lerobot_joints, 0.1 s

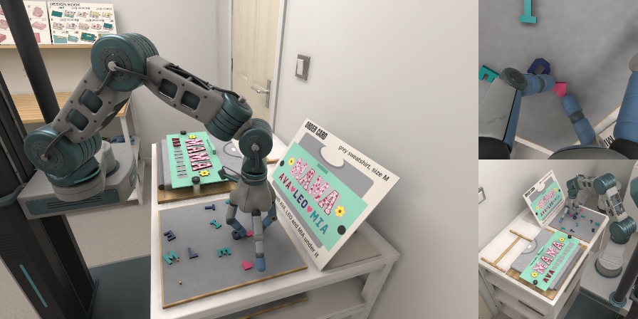R joints 85 -63 37 90 0 53 -13, 482 -330 30, 0 0 -100, 99 -16 0, 20, tips 0 -20 157, 124 0 138, 0 19 157, -124 0 138. Torso joints 577. Base. Camera 307 -775 507, 26 83 -49, 96 -28 2
{"j1.pos": 84.9, "j2.pos": -63.1, "j3.pos": 37.4, "j4.pos": 89.6, "j5.pos": 0.2, "j6.pos": 52.9, "j7.pos": -13.1, "grip.pos": 12, "thumb_x.pos": 0.0, "thumb_y.pos": -19.7, "thumb_z.pos": 157.4, "index_x.pos": 123.8, "index_y.pos": 0.0, "index_z.pos": 138.4, "middle_x.pos": 0.0, "middle_y.pos": 19.3, "middle_z.pos": 157.2, "ring_x.pos": -123.8, "ring_y.pos": 0.0, "ring_z.pos": 138.3, "t1.pos": 576.7, "forward.pos": 0.0, "left.pos": 0.0, "turn_left.pos": 0.0}

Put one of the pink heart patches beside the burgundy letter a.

{"j1.pos": 85.0, "j2.pos": -63.1, "j3.pos": 37.4, "j4.pos": 89.6, "j5.pos": 0.2, "j6.pos": 52.8, "j7.pos": -13.1, "grip.pos": 11, "thumb_x.pos": 0.0, "thumb_y.pos": -17.2, "thumb_z.pos": 157.4, "index_x.pos": 124.1, "index_y.pos": 0.0, "index_z.pos": 138.7, "middle_x.pos": 0.0, "middle_y.pos": 17.2, "middle_z.pos": 157.2, "ring_x.pos": -123.6, "ring_y.pos": 0.0, "ring_z.pos": 138.1, "t1.pos": 576.7, "forward.pos": 0.0, "left.pos": 0.0, "turn_left.pos": 0.0}
